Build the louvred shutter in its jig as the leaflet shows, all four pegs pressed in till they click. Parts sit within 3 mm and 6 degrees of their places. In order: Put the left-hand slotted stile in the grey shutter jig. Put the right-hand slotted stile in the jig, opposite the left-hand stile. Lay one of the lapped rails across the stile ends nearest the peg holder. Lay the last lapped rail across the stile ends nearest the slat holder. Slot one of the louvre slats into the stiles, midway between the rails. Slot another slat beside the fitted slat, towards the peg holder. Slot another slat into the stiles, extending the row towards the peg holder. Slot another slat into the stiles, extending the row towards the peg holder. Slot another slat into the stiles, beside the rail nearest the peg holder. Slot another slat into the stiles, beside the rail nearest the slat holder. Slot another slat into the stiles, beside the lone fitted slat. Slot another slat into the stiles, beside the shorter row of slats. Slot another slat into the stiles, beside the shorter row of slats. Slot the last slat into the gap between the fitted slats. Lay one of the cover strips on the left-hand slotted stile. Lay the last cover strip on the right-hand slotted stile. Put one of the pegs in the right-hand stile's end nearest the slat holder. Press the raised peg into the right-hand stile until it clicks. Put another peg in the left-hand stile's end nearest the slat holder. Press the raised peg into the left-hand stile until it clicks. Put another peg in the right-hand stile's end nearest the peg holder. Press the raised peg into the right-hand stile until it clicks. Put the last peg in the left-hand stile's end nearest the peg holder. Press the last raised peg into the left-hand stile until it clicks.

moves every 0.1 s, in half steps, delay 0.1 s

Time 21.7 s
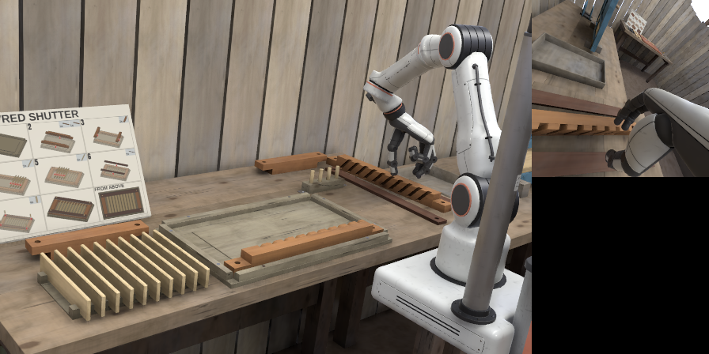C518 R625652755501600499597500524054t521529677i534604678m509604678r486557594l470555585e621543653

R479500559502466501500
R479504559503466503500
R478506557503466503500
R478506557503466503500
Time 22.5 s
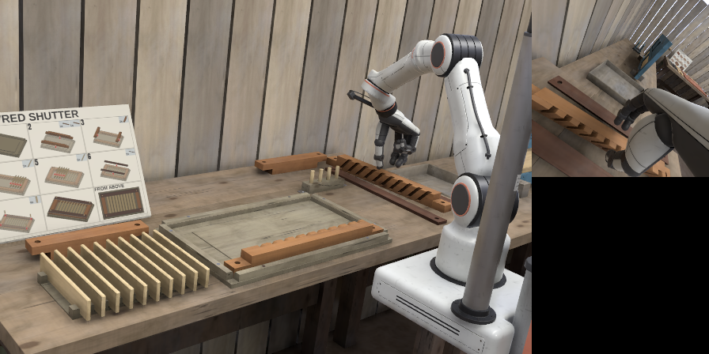C518 R615654780500600499575500566054t521529677i534604678m509604678r486557594l470555585e620549662

hold
R501496498
hold
hold
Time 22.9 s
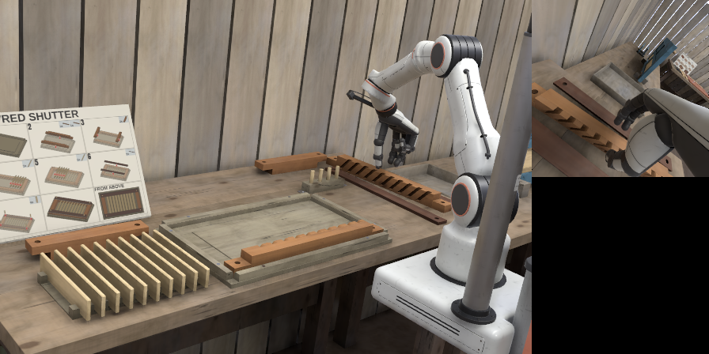C518 R615654781500600500573500568054t521529677i534604678m509604678r486557594l470555585e620550663

hold
hold
R501500498
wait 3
R506512500
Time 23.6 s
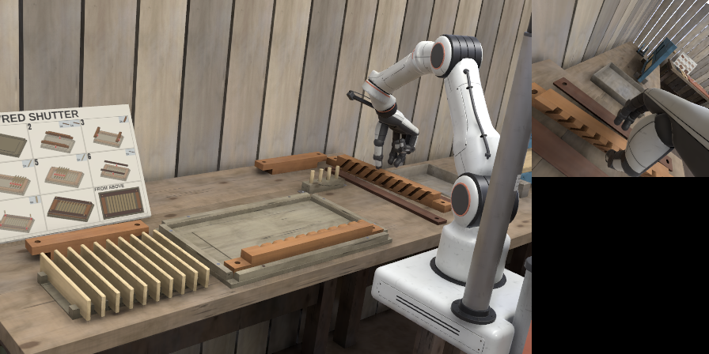C518 R615655781500600500573500568054t521529677i534604678m509604678r486557594l470555585e620550663

R509526502
R507532504502502501500
R504530501
R501530498
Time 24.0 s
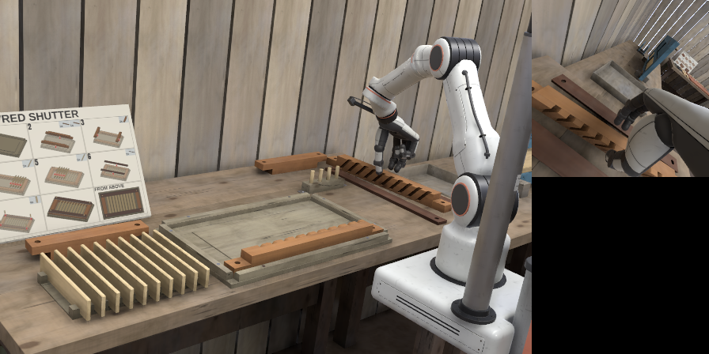C518 R616660782499600500574500567054t521529677i534604678m509604678r486557594l470555585e620552665

R500524497
R500512497
hold
R501498498
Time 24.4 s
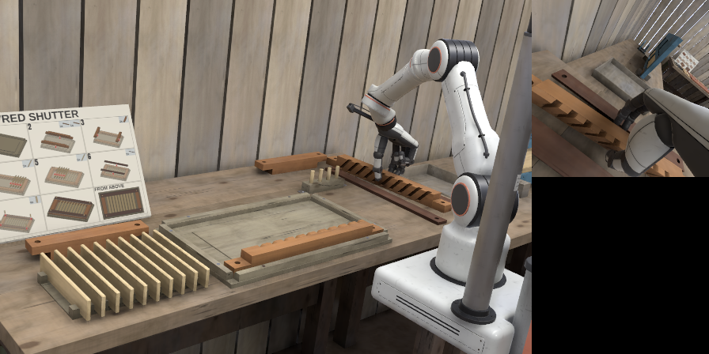C518 R617665782499600500574500567054t521529677i534604678m509604678r486557594l470555585e620553666

Rt500503500i500496500m500497500
Rt500509500i500490500m500491500
Rt500512500i500487500m500487500
Rt500511500i500487500m500487500
Rt500502500i499498499m500499499
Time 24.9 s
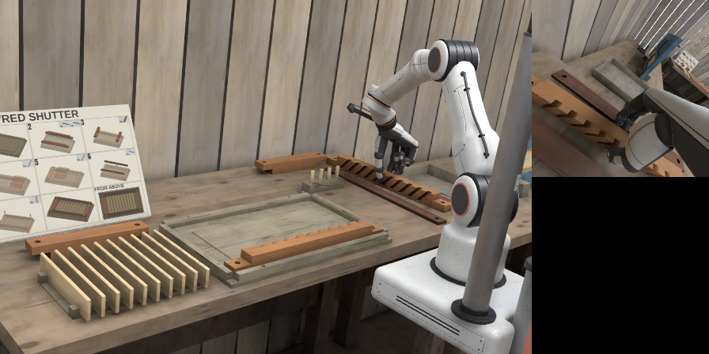C518 R617665782499600500574500567037t522537677i534594679m509595679r486557594l470555585e620553666

Rt501514496i498492497m499494496r500501498l500500498
Rt503530491i497486495m499488494r500500496l500500496
Rt504540485i497479493m499481492r500500496l501501496
Rr500500496l501501496
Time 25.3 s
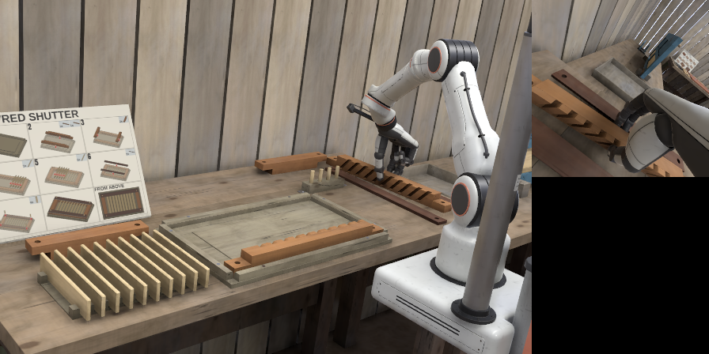C518 R617665782499600500574500567034t521538676i533593678m509594678r486557591l470555582e620553666

Rt504539486i497478493m499480492r500500496l501501496
R500492500r500500496
R500472500r500501496l500501497
R501446498i498478493r499501496l500501497
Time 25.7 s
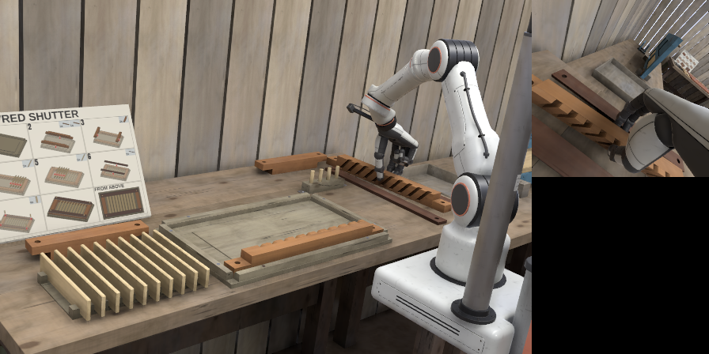C518 R617665782499600500574500567034t521539676i533593678m508593677r486557586l470557577e620553666

R500420497
R497404495500498500500r499501497l500501497
R486400483498494499500
R474398472500490500500r500502498l500501498
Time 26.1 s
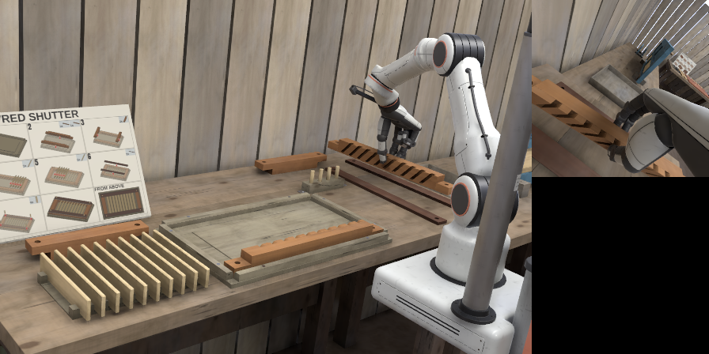C518 R616648781500600500573500568034t521538676i534593678m509593678r486558582l469558574e621549661

R457412458500482500500
R441430443500476500500
R430458431500472500500r499502499
R426476427498470499500
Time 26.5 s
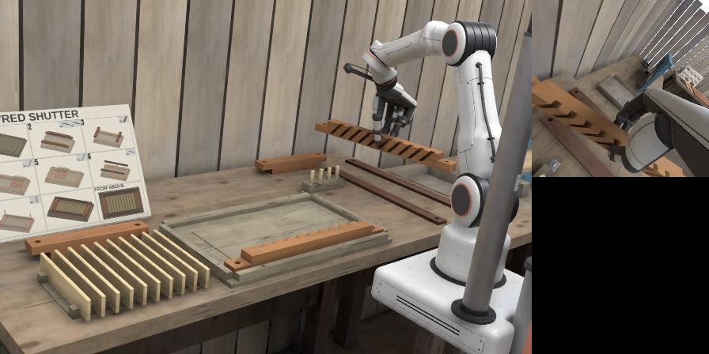C518 R605631771500600501562499578034t521538676i534593678m509593678r486560580l469559572e622540648

R421490423497468500500
R423494424499468502500
R421498423499468502500
R420496424499466502500
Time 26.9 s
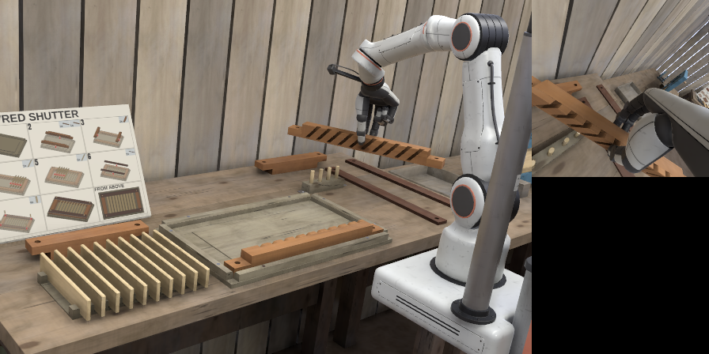C518 R588629754501600501542499591034t521538676i534593678m509593678r485561580l469559572e622534635

R418496423499466502500
R420496422497468503500
R423496424497468503500
R423496424499468502500
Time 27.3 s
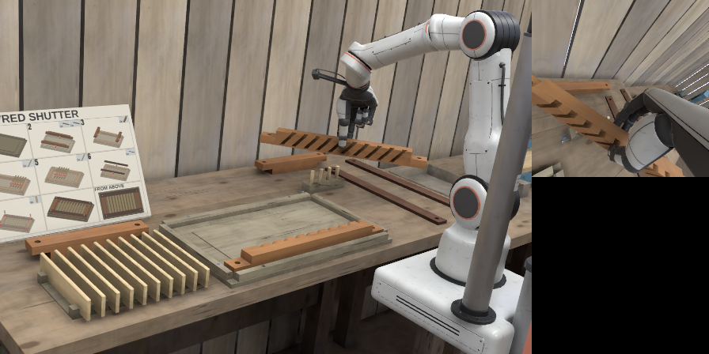C518 R570629738501600501518499598034t521538676i534593678m509593678r485561580l469559572e624531624

R421498423499468502500
R421498423497468503500
R420500424497466503500
R420504424499466502500
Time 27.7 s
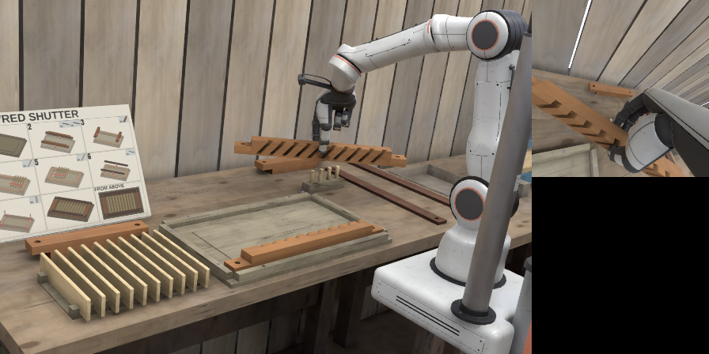C518 R552629721500600501493499600034t521538676i534593678m509593678r485561580l469559572e626530617

R421510426497468500500
R421516426497468503500
R423524427497468503500
R426530430499470502500
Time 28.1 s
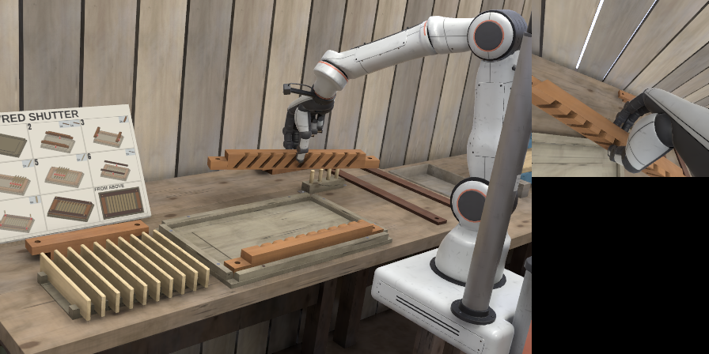C518 R534633704501600501468499595034t521538676i534593678m509593678r485561580l469559572e626530615

R427538431499470502500
R429544432497470503500
R432546438497472503500
R435546440497474503500
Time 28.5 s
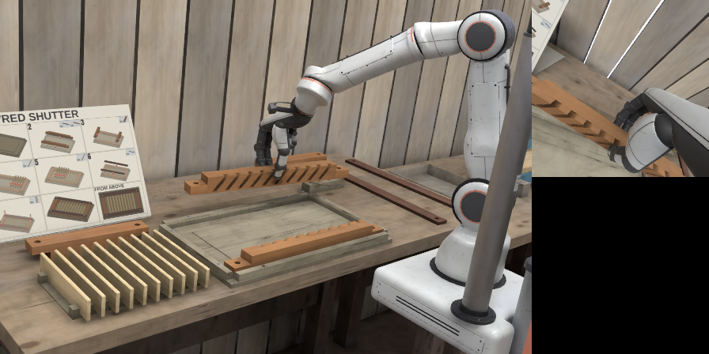C518 R518642689501600501448499585033t521538676i534593678m509593678r485561580l469559572e620531616

R449538452497480503500
R464526465497486503500
R483512483499492502500
R495500496
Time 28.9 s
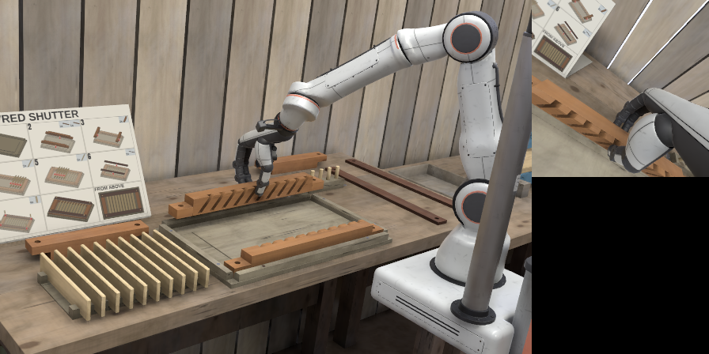C518 R508650679501600500436500577033t521538676i534593678m509593678r485561580l469559572e613533618

hold
hold
R503496500500500503500
hold
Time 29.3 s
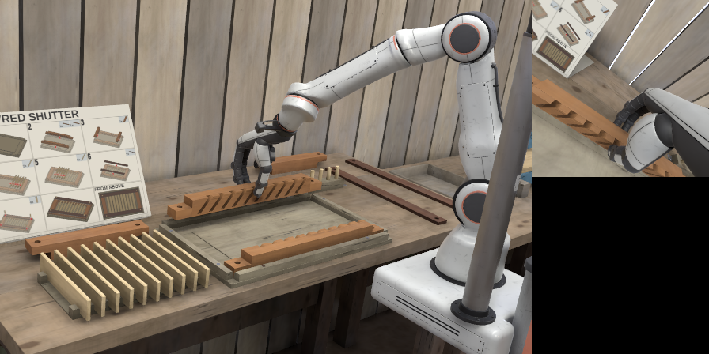C518 R507651679500600500436500577033t521538676i534593678m509593678r485561580l469559572e612533618

R503504500
R503520503497502500500
R503530503
R502528501
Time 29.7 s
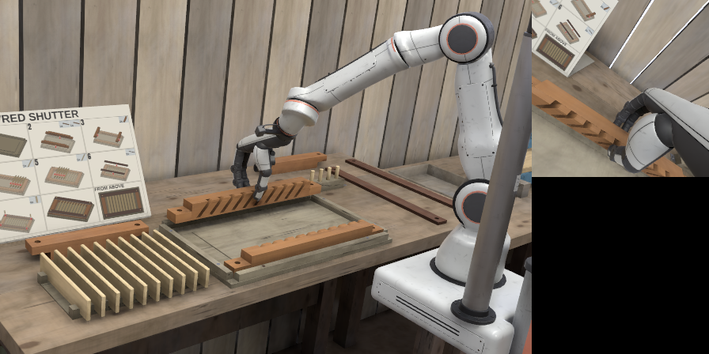C518 R507654679500600499436500577033t521538676i534593678m509593678r485561580l469559572e611533619

R503522500
R503518500
R502514501t504540485m499481493
R502516501
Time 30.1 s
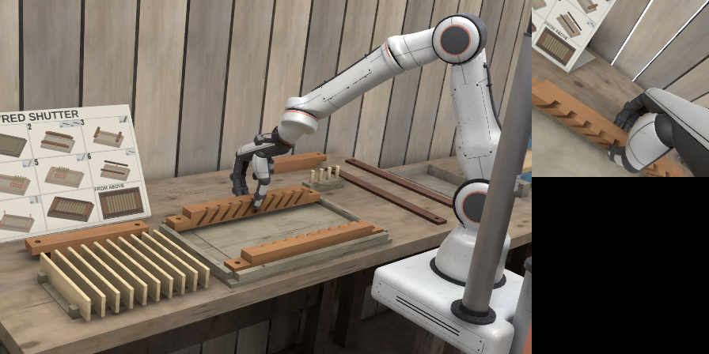C518 R507660679500600499436501577033t521538676i534592678m509593677r485561580l469559572e608534621

R502508501
R502500501
hold
hold
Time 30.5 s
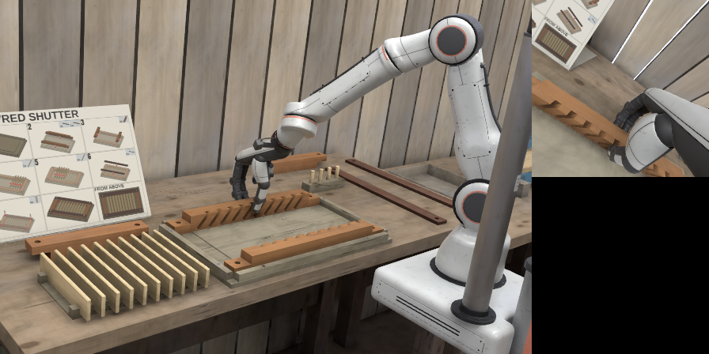C518 R507662680500600499436501577033t521538676i534592678m508593678r485561580l469559572e607535622

R502500501t502521494i498489497m500491497
Rt500499500i500499500m500499500
Ri500501500m500501500
Rt500499500i500502500m500502500
Ri500503500m500503500
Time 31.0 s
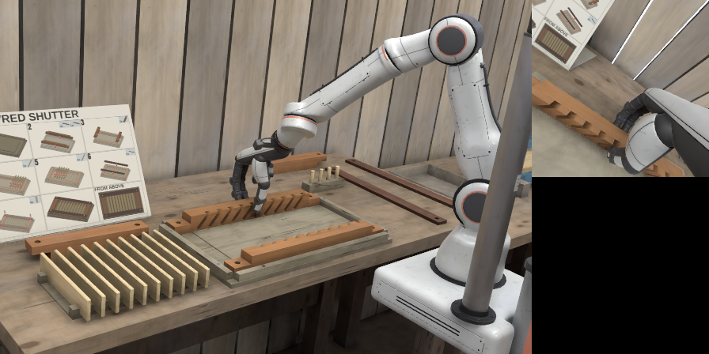C518 R507662680500600499436500577038t521534677i534593678m509593678r485561580l469559572e607535622

Rt500499500i500503500m500503500
Rt500494500i500508500m500508500r500499502l501498504
Rt500493500i500508500r500497509
Rt500496500r500499507l501497505
Rm500502500r500499503l501499506
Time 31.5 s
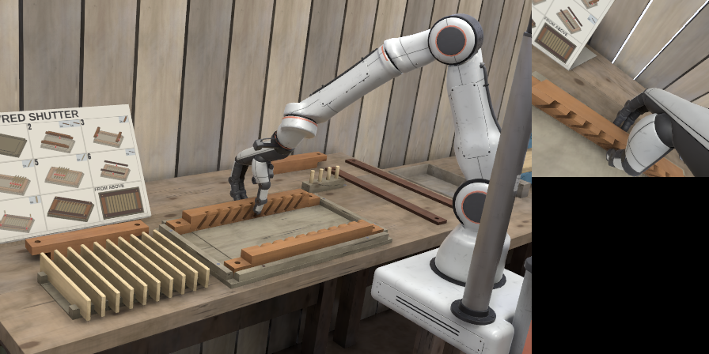C518 R507662680500600499436500577051t521529677i534601678m509601678r485559583l469557575e607535622

R503484500t500501500r500500503
R503462500l500500504
R509450521t500498500i500503500m500504500r500500503
R520456556r500500503l501500503
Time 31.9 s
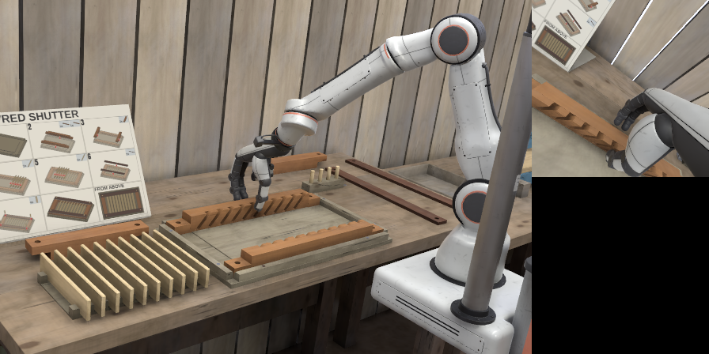C518 R507658680500600499436500577053t521529677i534603678m509603678r486558589l469556581e609534621

R526466584r500500503
R530470598l501500502
R533476601r500499502
R533476601
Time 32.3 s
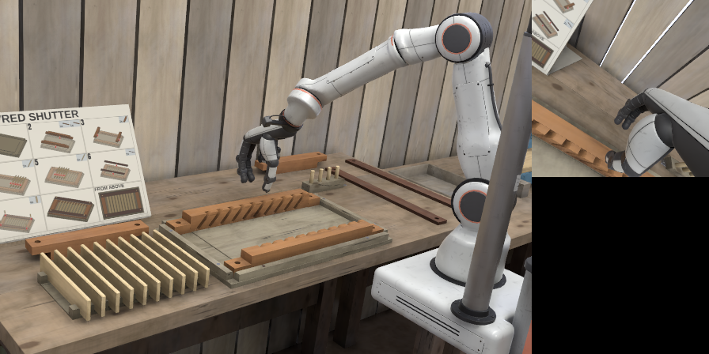C518 R512650696500600499436501577059t521527677i534606678m509607678r486558593l470556584e611534624

R531480602
R531482602
R533486604
R533488604
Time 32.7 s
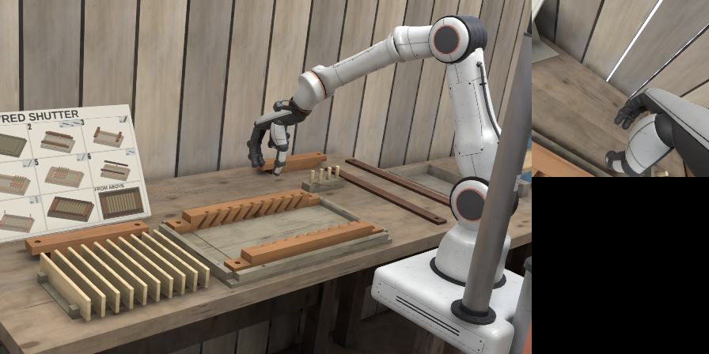C518 R519646719500600499436501577059t521527677i534606678m509607678r486557594l470556585e610536633

R533490604
R531494602
R531496602
R532498605
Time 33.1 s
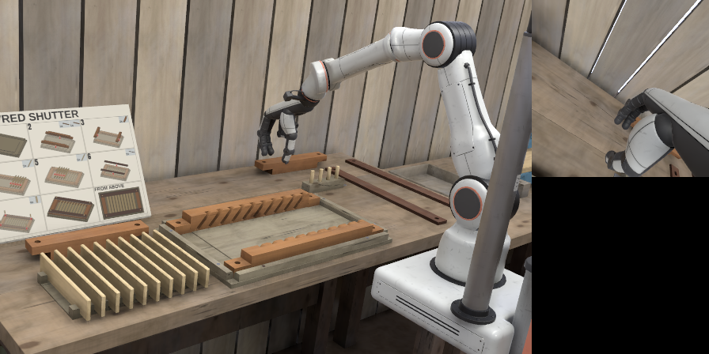C518 R525645743500600499436501577059t521527677i534606678m509607678r486557594l470556585e608542644

R533500606
R532504605
R531510602
R531518600
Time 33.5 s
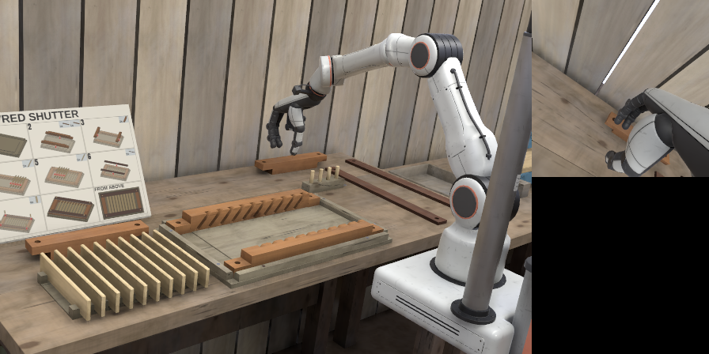C518 R532645766500600499436501577059t521527677i534606678m509607678r486557594l470556585e606551659

R528526597
R527534596
R524536583
R518530557
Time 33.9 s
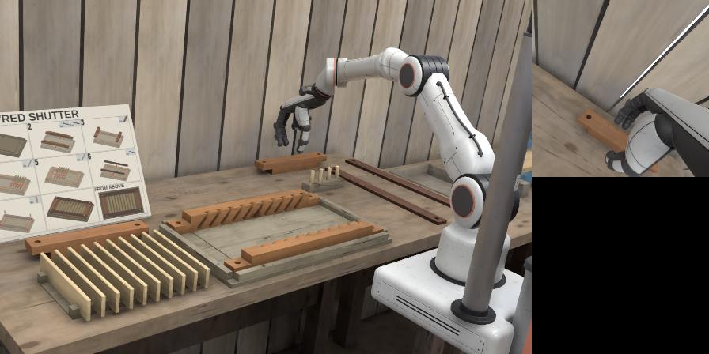C518 R538651789501600499436501577059t521527677i534606678m509607678r486557594l470556585e605568674

R509518533
R504506514
R500498500503500503500
hold
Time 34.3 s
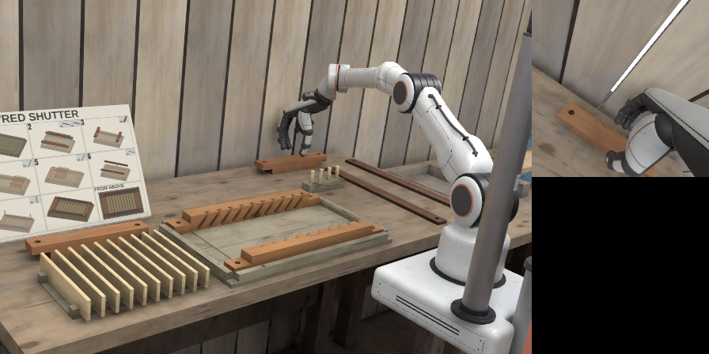C518 R541656798500600499436501577059t521527677i534606678m509607678r486557594l470556585e606578681

hold
hold
hold
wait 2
R500496500
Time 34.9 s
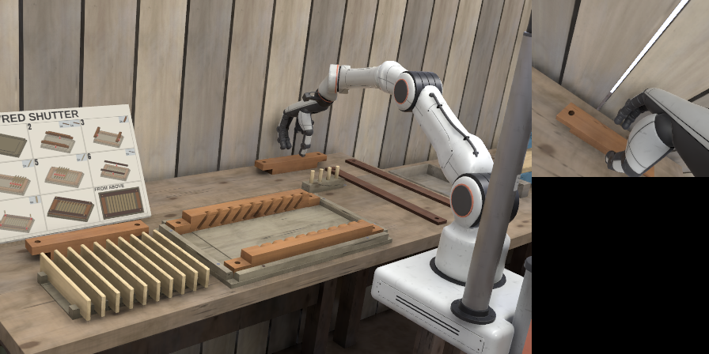C518 R541656797499600500436499577059t521527677i534606678m509607678r486557594l470556585e606576680

hold
hold
hold
R500514500
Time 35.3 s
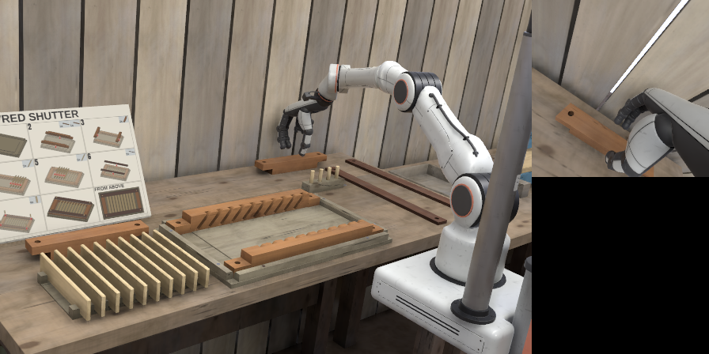C518 R541656798499600500436499577059t521527677i534606678m509607678r486557594l470556585e606577680

R499528502501502498500
R499536502
R500532500500500500500
R503528500
